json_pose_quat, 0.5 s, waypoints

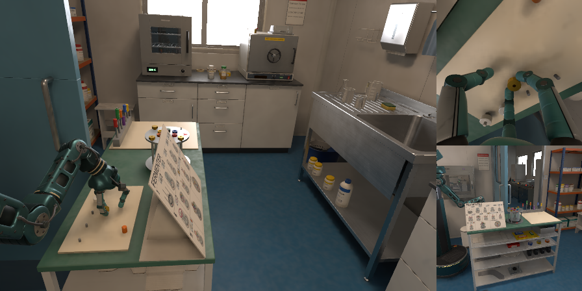R 526 233 27, 1 0 -100, -89 45 -1, 41, tips 0 -40 153, 20 12 156, -20 12 156. Base. Camera 102 -515 655, 74 52 -43, 59 -81 5
{"arm": {"position": [0.526, 0.233, 0.027], "rotation": [0.002, -0.524, 0.852, -0.002], "gripper": 0.041, "thumb": [0.000, -0.040, 0.153], "index": [0.020, 0.012, 0.156], "middle": [-0.020, 0.012, 0.156]}, "base": [0.000, 0.000, 0.000]}

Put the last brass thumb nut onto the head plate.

{"arm": {"position": [0.522, 0.236, 0.023], "rotation": [-0.001, -0.525, 0.851, -0.002], "gripper": 0.053, "thumb": [0.000, -0.036, 0.153], "index": [0.028, 0.016, 0.152], "middle": [-0.029, 0.016, 0.151]}}
